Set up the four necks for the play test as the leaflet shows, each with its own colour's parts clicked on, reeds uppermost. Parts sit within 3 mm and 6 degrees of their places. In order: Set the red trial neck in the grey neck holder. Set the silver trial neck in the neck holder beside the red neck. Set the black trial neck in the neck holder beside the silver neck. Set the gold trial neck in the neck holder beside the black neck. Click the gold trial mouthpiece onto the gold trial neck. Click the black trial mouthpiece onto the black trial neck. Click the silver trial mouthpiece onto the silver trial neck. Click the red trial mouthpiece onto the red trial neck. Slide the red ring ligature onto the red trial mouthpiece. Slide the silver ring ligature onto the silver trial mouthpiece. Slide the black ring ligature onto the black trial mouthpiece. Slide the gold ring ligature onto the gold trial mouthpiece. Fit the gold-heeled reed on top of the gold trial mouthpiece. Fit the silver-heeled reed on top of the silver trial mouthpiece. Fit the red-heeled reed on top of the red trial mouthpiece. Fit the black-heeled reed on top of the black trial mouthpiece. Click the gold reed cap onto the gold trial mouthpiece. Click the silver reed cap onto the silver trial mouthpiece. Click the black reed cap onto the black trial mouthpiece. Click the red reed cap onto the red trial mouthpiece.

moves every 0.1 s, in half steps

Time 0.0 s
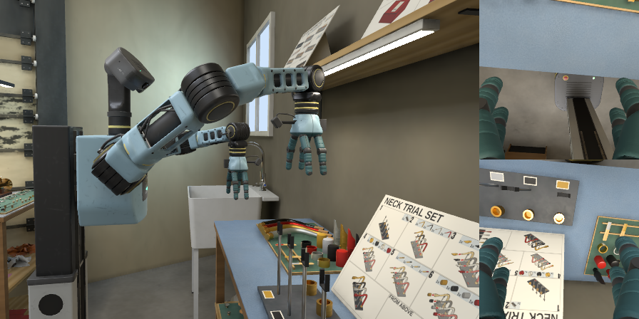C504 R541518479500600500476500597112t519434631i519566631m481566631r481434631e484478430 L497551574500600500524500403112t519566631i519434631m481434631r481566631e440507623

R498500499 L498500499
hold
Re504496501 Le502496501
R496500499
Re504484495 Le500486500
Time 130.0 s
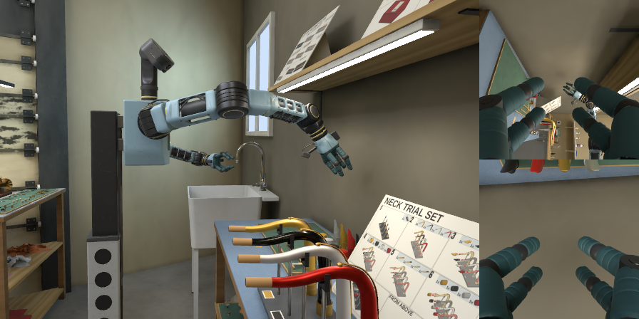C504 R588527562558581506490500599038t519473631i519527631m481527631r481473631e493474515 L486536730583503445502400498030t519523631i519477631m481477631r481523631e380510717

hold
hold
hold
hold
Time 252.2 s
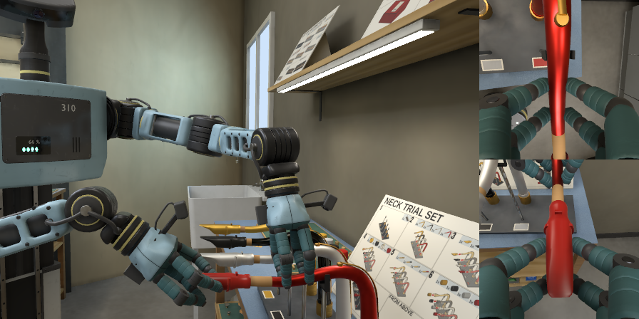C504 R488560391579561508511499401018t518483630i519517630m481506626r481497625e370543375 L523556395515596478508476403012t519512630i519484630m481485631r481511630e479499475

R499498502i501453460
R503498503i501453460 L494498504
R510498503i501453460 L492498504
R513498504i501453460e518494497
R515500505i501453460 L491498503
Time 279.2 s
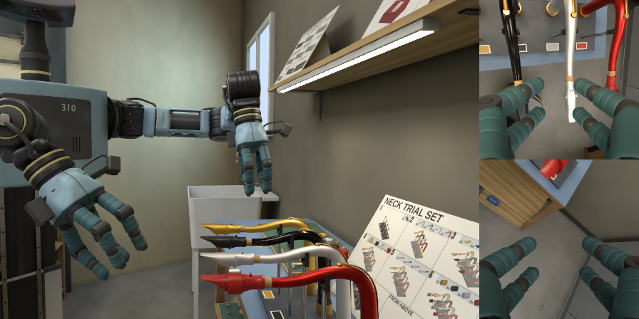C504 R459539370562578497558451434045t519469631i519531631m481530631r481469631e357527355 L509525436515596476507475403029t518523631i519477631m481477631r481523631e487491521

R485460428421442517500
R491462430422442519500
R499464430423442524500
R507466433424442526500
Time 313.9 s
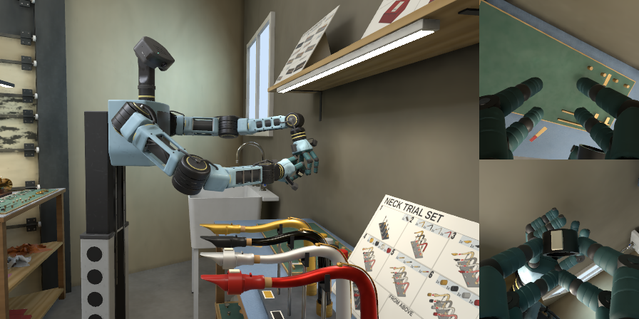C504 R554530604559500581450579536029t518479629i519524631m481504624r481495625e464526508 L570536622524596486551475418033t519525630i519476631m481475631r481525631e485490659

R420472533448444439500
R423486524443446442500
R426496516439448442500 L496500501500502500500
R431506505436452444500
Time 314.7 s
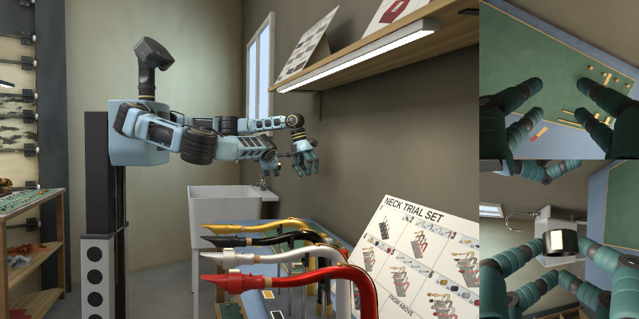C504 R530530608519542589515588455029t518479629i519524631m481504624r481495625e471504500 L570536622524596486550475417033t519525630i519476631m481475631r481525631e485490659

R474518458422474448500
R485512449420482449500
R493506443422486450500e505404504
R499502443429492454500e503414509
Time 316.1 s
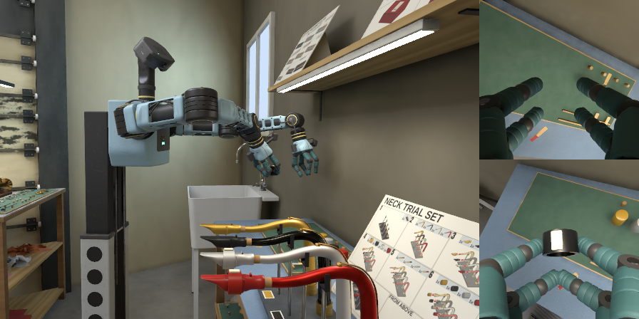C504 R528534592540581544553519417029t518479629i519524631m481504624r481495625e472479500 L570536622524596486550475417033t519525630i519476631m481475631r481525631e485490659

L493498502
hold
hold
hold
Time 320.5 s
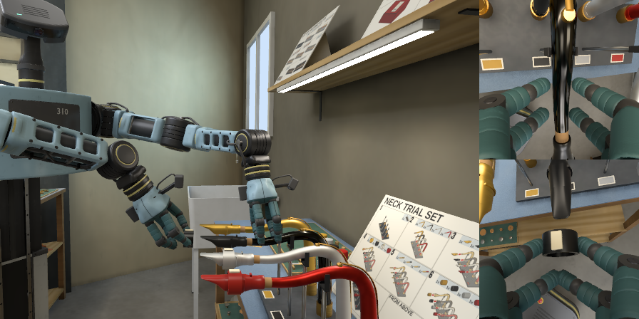C504 R468557445556581518507517402029t518479629i519524631m481504624r481495625e381490388 L516556450516596477508475403024t519521630i519481630m481480630r481521631e454499517

Li500493502
Li500499500r500501500
L492494506500500500500r500499500
hold
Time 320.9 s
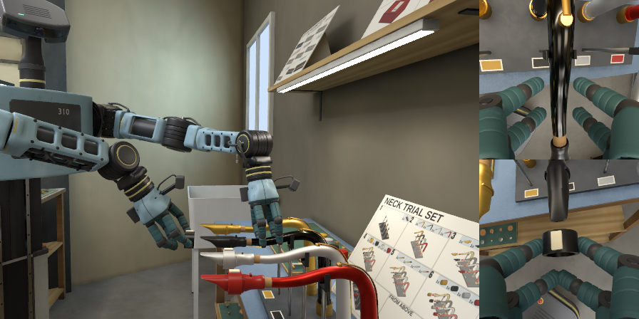C504 R468557445556581518507517402029t518479629i519524631m481504624r481495625e381490388 L517556450516596477508475403029t519522631i519477631m481478631r481523631e454499518

Rt501539478i499445445 Li500501500
R498498499
hold
hold
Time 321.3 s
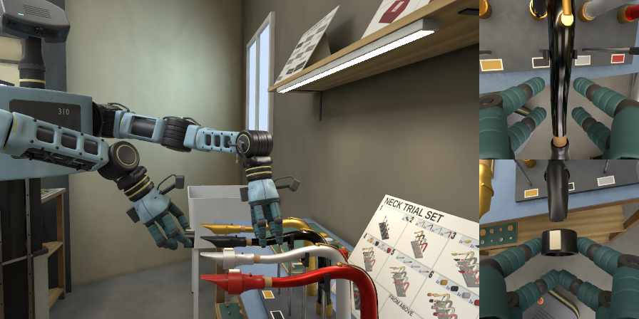C504 R468557444556581518507517402029t518478630i519523630m481504624r481495625e380490388 L517557450516596477508475403028t519522631i519478631m481478631r481522631e454499517

Rt500541476i499446446
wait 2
Lt500496501i500505500m500504501r500495500
hold
L495496503t500496500i500505500m500504500r500495500
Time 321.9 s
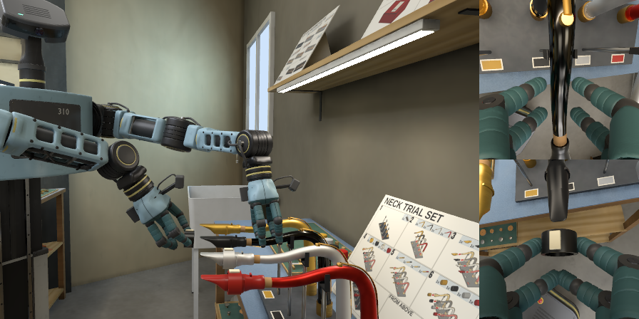C504 R468557444556581518507517402029t518478630i519523630m481504624r481495625e380490388 L517556450516596477508475403023t519519631i519481631m481480631r481519631e454499517

Lt500494500i500505500m500506500r500495500
Lt500494500i500505500m500506500r500495500
Li500505500r500495500
Lt500500499i500500499m500501500r500494500
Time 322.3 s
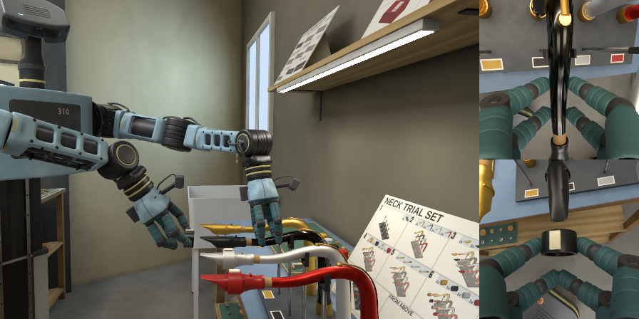C504 R468556444556581518507517402029t518478630i519523630m481504624r481495625e380490388 L517556450516596477508475403016t519515632i519484632m481484632r481515632e454499518

R500500500 Lt499486494i500520491m500520491r500481492
R516502501500496500500 Lt499474486i500537477m500537477r500465478
R533502502502494501500 Lt500466478i500547462m500547461r500456462
R547502505502494501500 Li500546463m500545462
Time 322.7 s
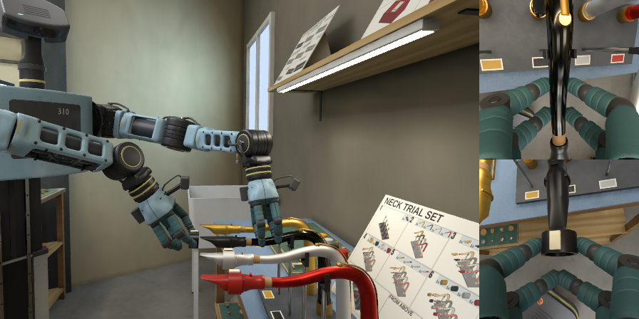C504 R471557444555581519508517402029t518478630i519523630m481504624r481495625e382490389 L517556450516596477508475403012t518513631i519485631m481486631r481512631e454499517

R551504506 Lt500468479r500457463
R552504508 Lm500545463r500457464
R550504508 L492498504
R546502506
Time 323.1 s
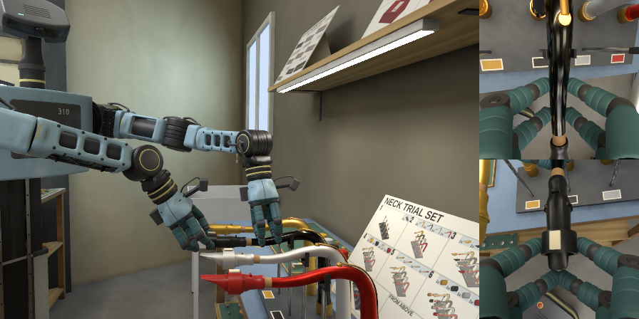C504 R481558445555581520510518402029t518478630i519523630m481504624r481495625e387492395 L517556450516596477508476403012t519513630i519485631m481486631r481512631e454499518

R542502507
R530500505 L491498503
R520500504 L489498503
R511498504 L489498503500500500500
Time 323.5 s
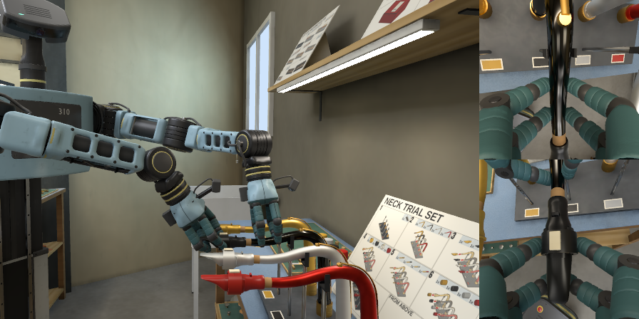C504 R486559446555581520510518402029t518478630i519523630m481504624r481495625e391494399 L516556450516596477508476403012t519513630i519485631m481486631r481512631e454499518

R508498502 L487498502
R510498501 L485498501
R514498502
Rt501542472i500445452 L485498501
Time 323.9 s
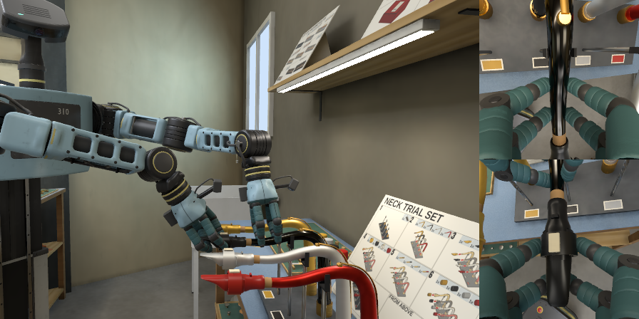C504 R487559446555581520510518402028t517478630i519522630m481504624r481495625e391494400 L516556450516596477508476403012t519513630i519486631m481486631r481512631e454499519

hold
hold
R511498504 L481498500
R513498504 L479498501
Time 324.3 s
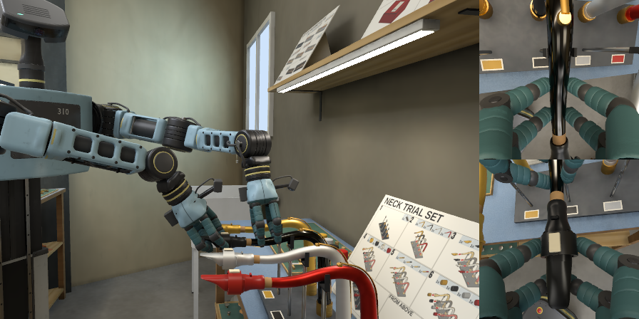C504 R488559446555581520510518402028t518478629i519522630m481504624r481495625e392494400 L516556450517596477508476403012t519513630i519486631m481486631r481512631e454499519

R513500504
L479498501499502502500
hold
hold
hold
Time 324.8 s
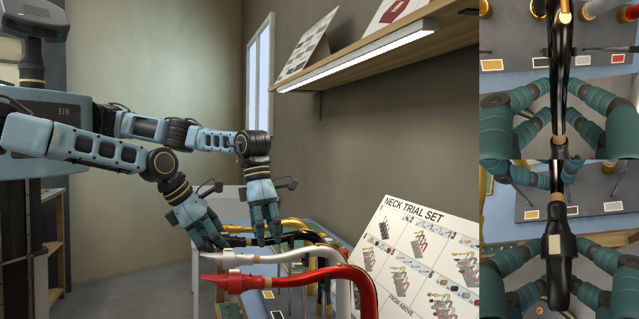C504 R488559446555581520510518402028t518478629i519522630m481504624r481495625e392494400 L516556450517596477508476403012t519513630i519486631m481486631r481512631e455499520

R499498502t501524490i500465482m500479485r500522485 L489498501t500482492i500527486m500526486r500474486
R489496501t500499500i500499500m500501500r500501500e499494497 L497496503t500499500i500499500m500499500r500499500
R489498501t500498500i500502500m500502500r500498500 L499496504t500502500i500498500m500498500r500502500
R487498502t500496500i500503500m500504500r500496500 L497494503t500504500i500496500m500496500r500504500
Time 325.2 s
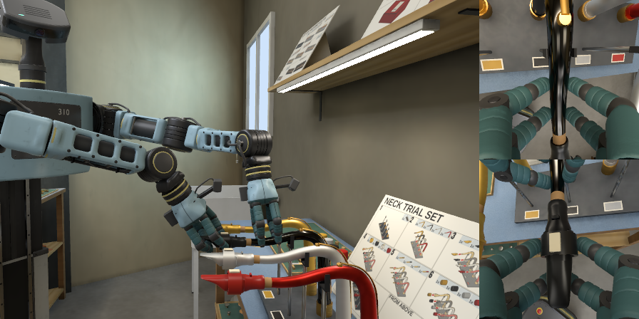C504 R487558446555581520510518402033t518475629i519525630m481506625r481493626e392493400 L516556450515596477508476403016t519515631i519483631m481484631r481514632e454499518

R467498498t500493501i500507500m500514503r500486503 L494476506t500508499i500493499m500493499r500509499
R443496494t500491501i500508500m500519504r500482504 L490452511t500508500i500493500m500492500r500510499
R415494489t501494501i500506500m500519505r500482504 L486422517t500505500i500495500m500495500r500507499
R401488489t501499501i500502501m500514504r500487503 L482404524i500498500r500503500
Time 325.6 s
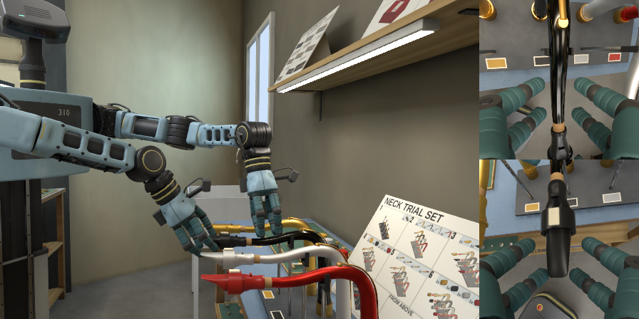C504 R482558446555581520510518402046t518468630i519531630m481519628r481481628e387491394 L516551451516596477508476403029t519523631i519478631m481478631r481522631e456497522

R402470490508502501500m500509502r500492502 L476402541
R417450490521506500500m500505501r500495501 L469412564r500499500
R436428490542514499500i500499500r500497501 L462432591
R450416492564520497500 L454448611
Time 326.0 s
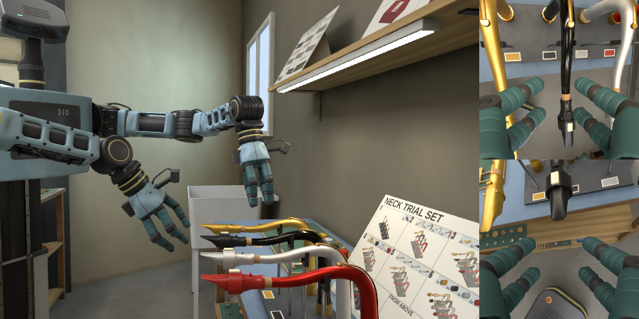C504 R465551443557578526506528404047t519469631i519532631m481530631r481470631e375489384 L511534460517596477508475403030t519523631i519477631m481477631r481523631e460492536

R457410490582526495500e401514447 L448458622
R461408485590532493500e397520454 L448462624
R467408471593536492500e397522462 L451466612
R476408459591540491500 L459472594
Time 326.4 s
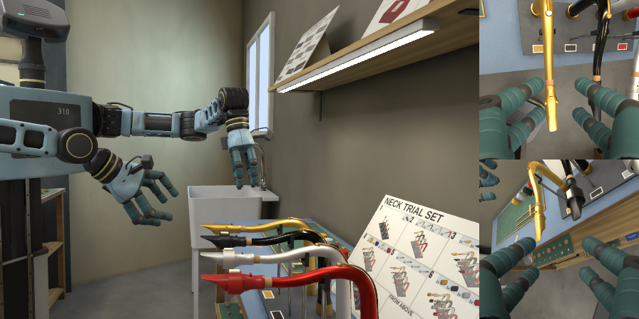C504 R459535442566557550493570429046t519469631i519531631m481530631r481469631e357491375 L503527481517596477508475403030t519523631i519477631m481477631r481523631e459491560

R486408445591544491500 L473482558
R493408437588546493500 L486492529
R496416427584546493500
R498424422578546494500e447472494
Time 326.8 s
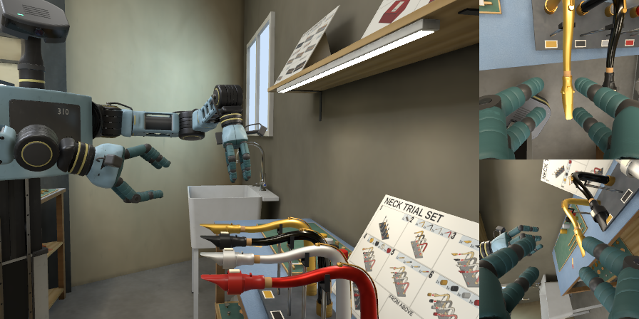C504 R457521433580530553484594471046t519469631i519531631m481530631r481469631e343494372 L500525488516596477508475403030t519523631i519477631m481477631r481523631e457491567

R497430413577550495500
R496432402579554496500
R494442389580560500500
R494454381577562502500
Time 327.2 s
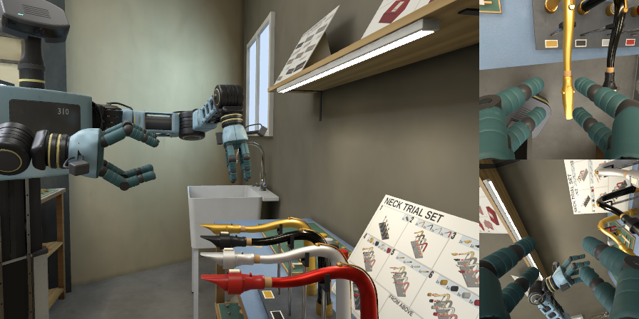C504 R458507414595505531486595528046t519469631i519531631m481530631r481469631e335487372 L500525488515596477508476403030t519523631i519477631m481477631r481523631e457491567

R490470375577562504500
R487484372575564507500
R482496372576564512500
R480504378575564514500
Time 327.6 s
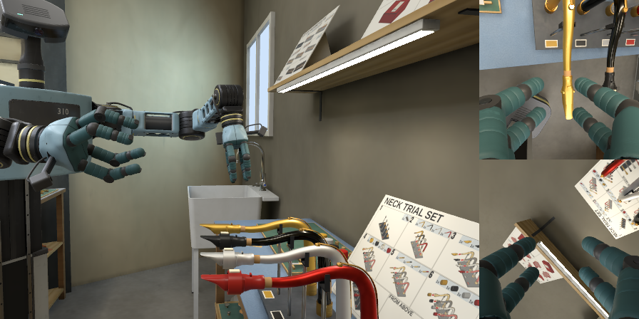C504 R456503391600503495501572569046t519469631i519531631m481530631r481469631e329485372 L500525488515596477508476403030t519523631i519477631m481477631r481523631e457491567

R475518387574564518500
R471532394573566521500
R466544403571564527500
R465552413571562529500e523474501
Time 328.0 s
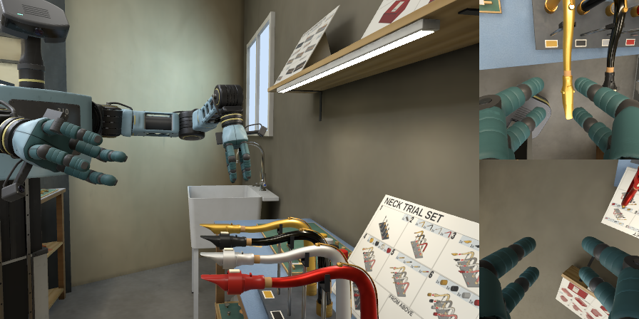C504 R451508371590523464526538589046t519469631i519531631m481530631r481469631e328483372 L500525488516596477508476403030t519523631i519477631m481477631r481523631e457491567

R466560428571560533500
R469566446572558538500
R473566460567552539500
R478562472558546535500
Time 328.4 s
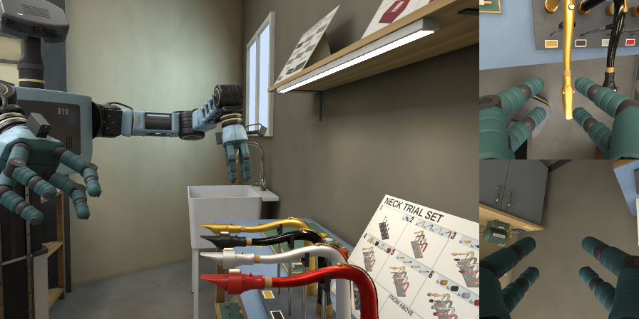C504 R445520360567558453552508585046t519469631i519531631m481530631r481469631e333479373 L500525488516596477508476403030t519523631i519477631m481477631r481523631e457491567

R484544484540532526500
R490522493522516516500
hold
hold
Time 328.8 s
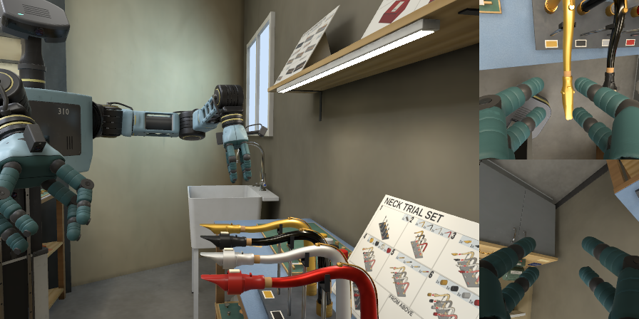C504 R443526357553573457563500578046t519469631i519531631m481530631r481469631e338477373 L500525488516596477508476403030t519523631i519477631m481477631r481523631e457491567

hold
hold
R499500502
hold
